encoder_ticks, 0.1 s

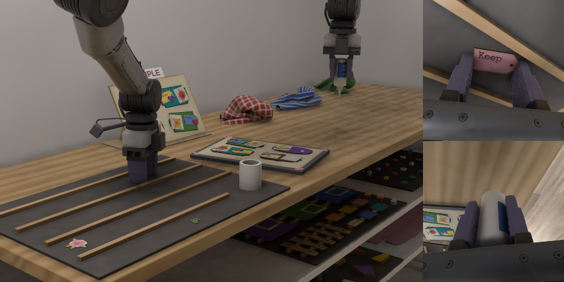R joints 19 71 -115 131 -5 -59 -12, 24 -320 184, 0 0 -100, -92 -39 0, 31. L joints 16 43 -84 90 25 -52 -92, 220 246 18, 0 0 -100, 33 -95 0, 49. Torso joints 741. Base. Camera -656 1204 441, 57 -78 -26, -81 -59 0
2263,2851,740,3533,1986,1377,1910,31,2226,2532,1091,3076,2334,1456,1005,49,741,0,0,2048

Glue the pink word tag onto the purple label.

2263,2851,740,3534,1986,1376,1910,28,2227,2539,1092,3093,2334,1447,1008,47,741,0,0,2048
